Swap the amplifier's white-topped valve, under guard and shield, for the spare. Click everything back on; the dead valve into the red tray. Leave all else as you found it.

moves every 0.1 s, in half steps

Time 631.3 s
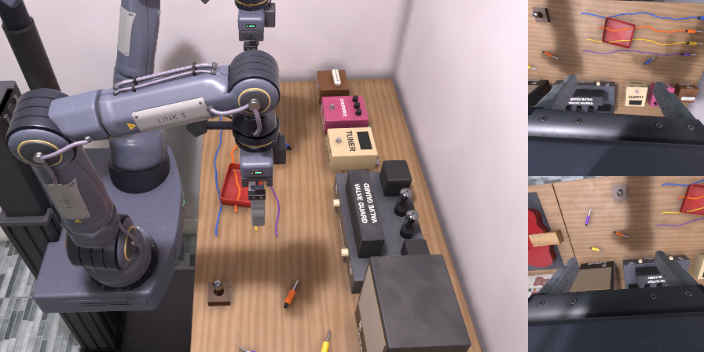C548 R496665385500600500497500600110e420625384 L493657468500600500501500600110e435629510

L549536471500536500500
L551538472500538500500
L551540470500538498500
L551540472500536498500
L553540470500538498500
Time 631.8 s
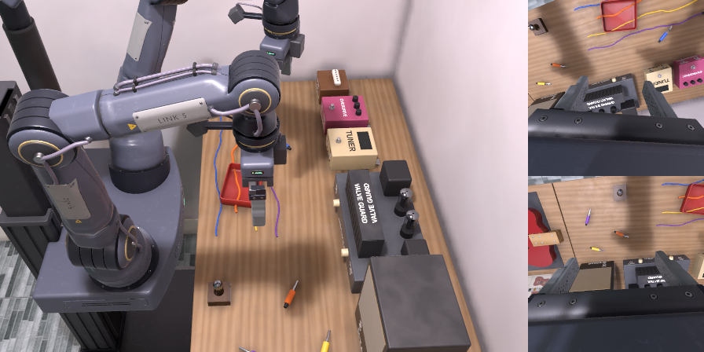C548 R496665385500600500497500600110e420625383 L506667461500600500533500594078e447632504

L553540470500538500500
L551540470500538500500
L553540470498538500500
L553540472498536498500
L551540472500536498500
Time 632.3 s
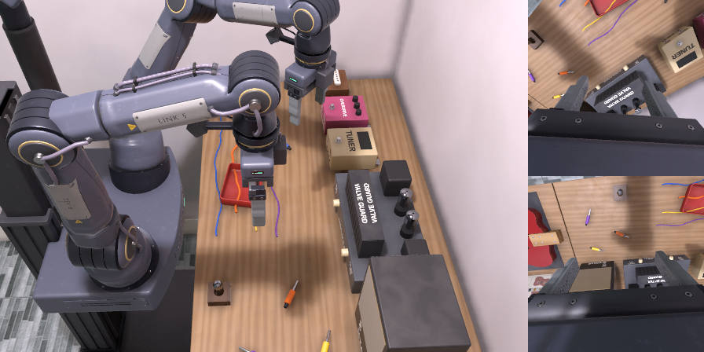C548 R496665385500600500497500600110e420625383 L523679452500600500566500575078e461639497

L551538472500536498500
L551538470500538500500
L551540470500538500500
L551540470500538498500
L551540472500536498500
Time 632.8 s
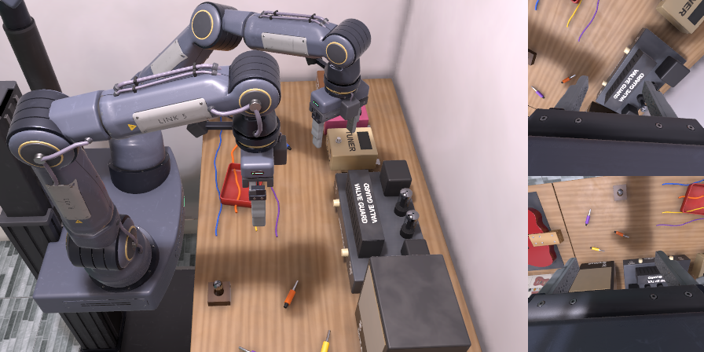C548 R496665385500600500497500600110e420625383 L535689445499600500586500551078e474650486

L549542471500536500500
L549548473500538500500
L545552475500538498500
L539556479500538498500
L533560483498534498500
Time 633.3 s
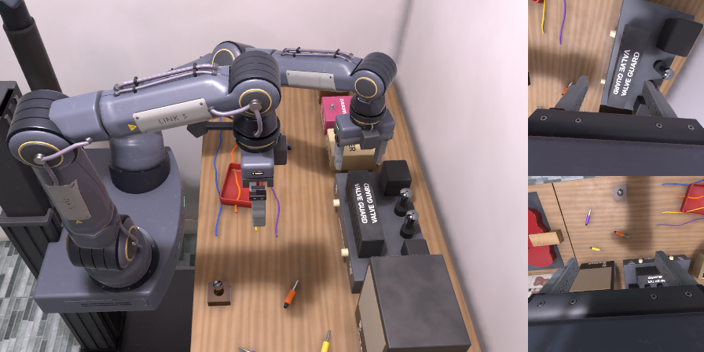C548 R496665385500600500497500600110e420625383 L549704437500600500599500516078e483665474

L526564487500526498500
L518556493500516500500
L510542494
L504522498
hold
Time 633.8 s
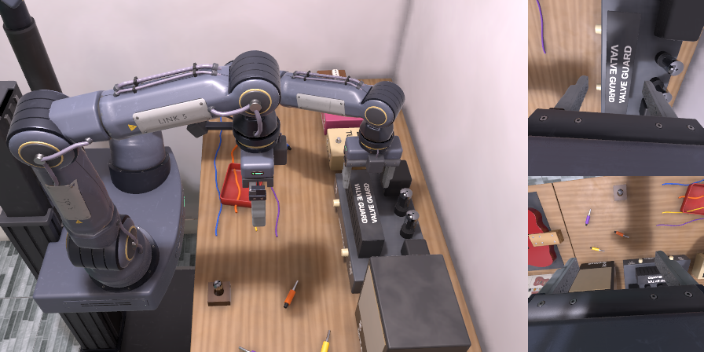C548 R496665385500600500497500600110e420625383 L554717434500600500600500502078e487673471

hold
hold
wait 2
L494498504
L494496504
hold
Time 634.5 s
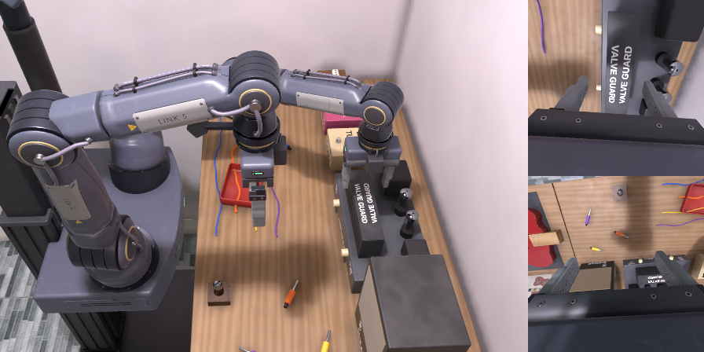C548 R496665385500600500497500600110e420625383 L554716434500600500600500503078e487672472

hold
hold
L498514498
L502532494500498500500
L504554490
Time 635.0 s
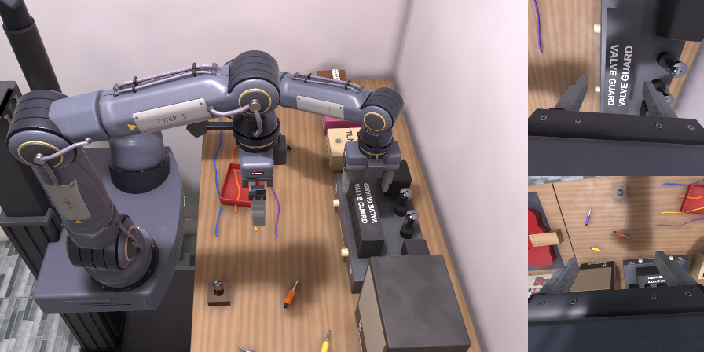C548 R496665385500600500497500600110e420625383 L555721433500600500600500503078e487673472

L506568488500498498500
L504578490
L502572496
L500558500
L498534502
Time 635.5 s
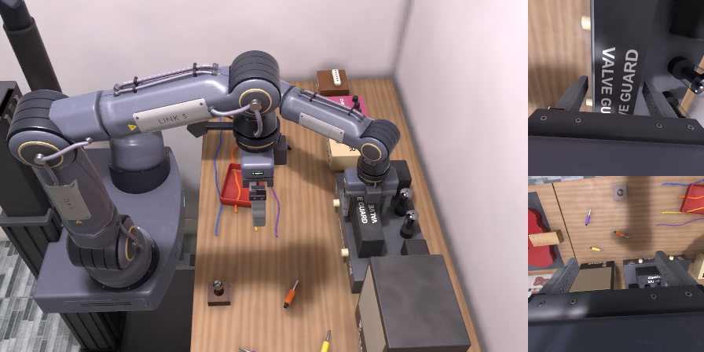C548 R496665385500600500497500600110e420625383 L556739431500600500600500504078e490677474

L496518500
hold
hold
L498498502500500500460
L498498502500500500460
L498498502500500500460
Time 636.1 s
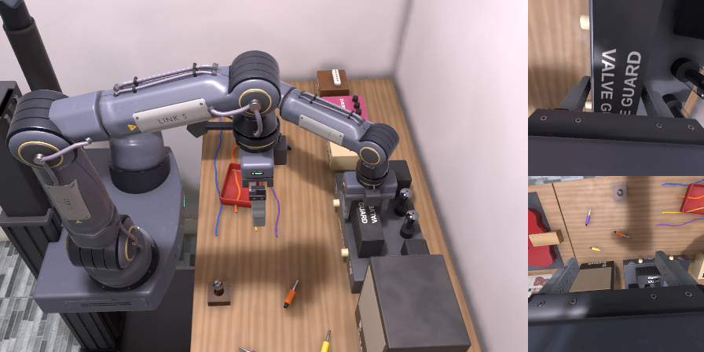C548 R496665385500600500497500600110e420625383 L556740431500600500600500504064e490678474

L498498502500500500460
L498498502500500500460
L498498502500500500490
L498498502500500500490
L498498502500500500490
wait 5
L498492502
L498484502
L498472502
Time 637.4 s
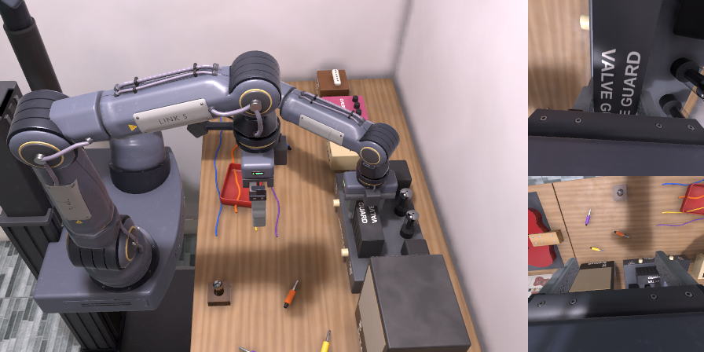C548 R496665385500600500497500600110e420625383 L556740431500600500600500504049e490678474

L498456502
L496444500
L496432500
L492422504
R498500502500500500460 L488422508
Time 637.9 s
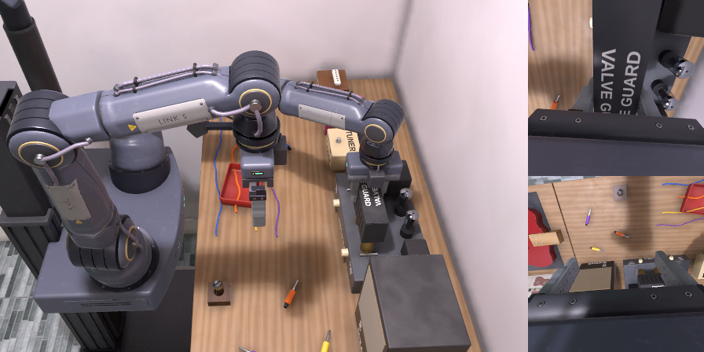C548 R496665385500600500497500600110e420625383 L556725431500600500600500504049e488675470

R506508508500500500460 L473442517
R514514514500500500460 L459472525e484438568
R521522523 L447486534e477428585
R537534535500500498460 L433492542e467428589
R549546544500500498460 L420494552
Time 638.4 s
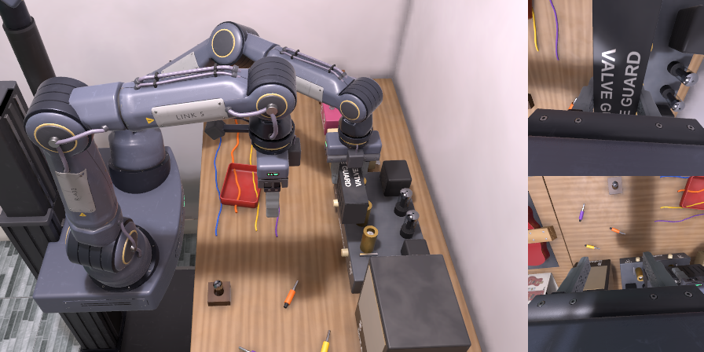C548 R503672390500600500497500600068e424625390 L543717440501600500600499504049e482659486

R557552548500500500472 L420496566
R561556550 L428496576
R564560552500498498500 L443498588
R564560554 L461498599
R564560554 L477498603
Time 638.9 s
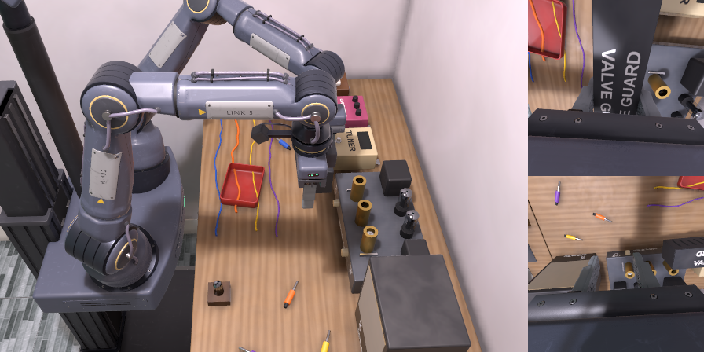C548 R520688404499600500496500600047e440629405 L528716462501600500600499504049e468645508

R564558552 L485498604
R564558552e567540550 L489498604
R562558552 L491498606
R564560552 L491498608
R565562550 L491498608
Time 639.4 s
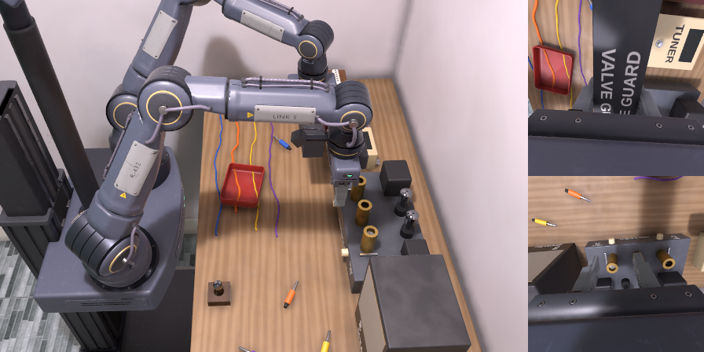C548 R537704417499600500496500600047e457639417 L526716490500600500600500504049e457642521

R563564548 L489498602
R563564548 L491496594
R561564546 L492496574
R553558540 L495498548
R539546529 L495498524
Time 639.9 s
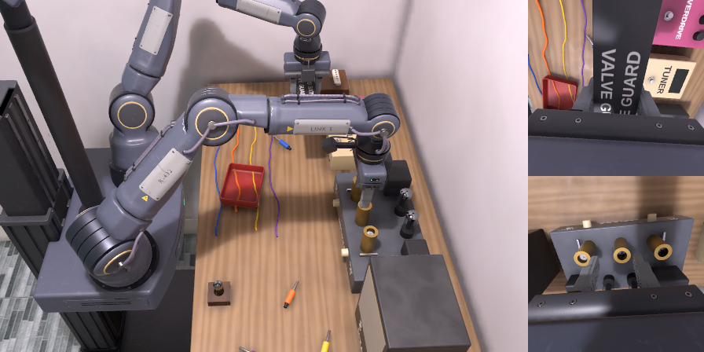C548 R553721430499600500496500600047e474655423 L524716510500600500600500504049e449641528

R525530519500498498500
R512514508
L498496496
hold
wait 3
R496498498 L498498496
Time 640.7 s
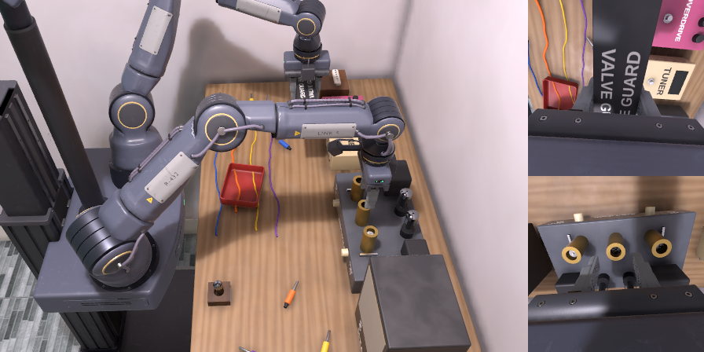C548 R556724431500600500495500600047e477659424 L524716510500600500600500504049e449641528

R496496496 L498498494
hold
R496498498
hold
hold
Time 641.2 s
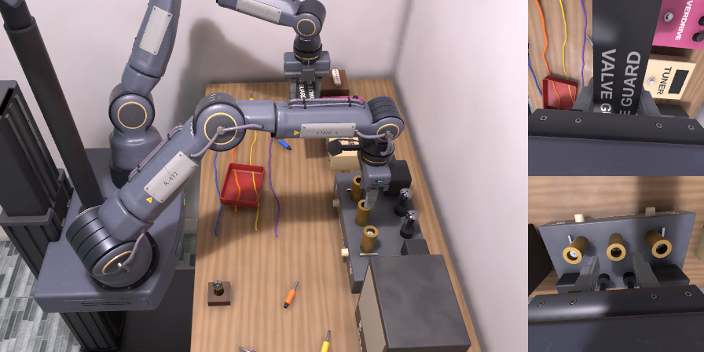C548 R556723431500600500495500600047e477659424 L524716510500600500600500504049e449641528

R499500482
R499502462
R500502436e507494480
R500506424500502500500e507496476
R500518430e511498476
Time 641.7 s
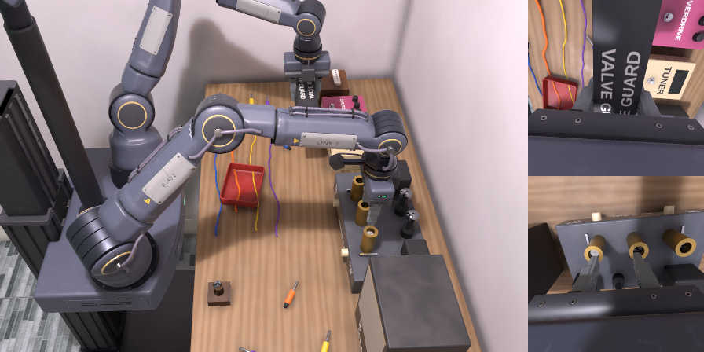C548 R556724420500600500496500600047e478657420 L524717510500600500600500504049e449641528

R500532444e513504480
R499552468e514512492
R498566486e516520502
R498558498e514520508
R498540500
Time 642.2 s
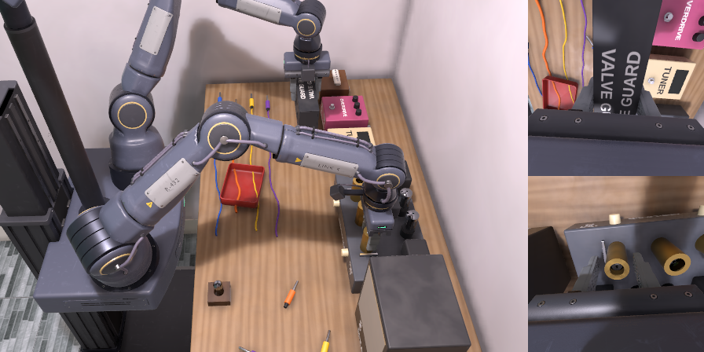C548 R556738412500600500496500600047e480660419 L524716510500600500600500504049e449641528

R498520500
R498504500502500500500
hold
R498498498500500500460
R498498498500500500460
R498498500500500500460
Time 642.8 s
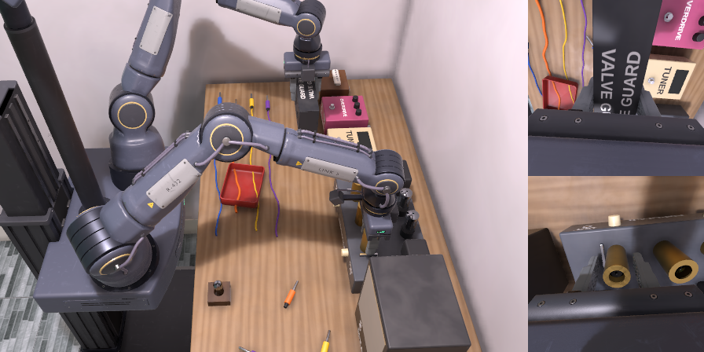C548 R556740412500600500496500600047e481660419 L524716510500600500600500504049e449641528

hold
hold
R498500498500500500465
hold
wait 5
R498492498
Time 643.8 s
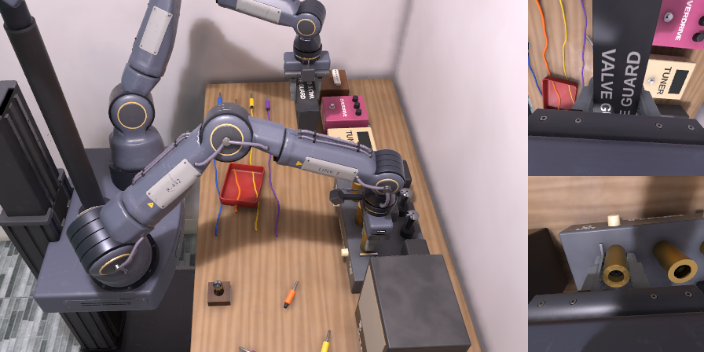C548 R556740413500600500496500600031e481661419 L524716510500600500600500504049e449641528

R498484498
R498472498
R496468498
R498452500
R498438500
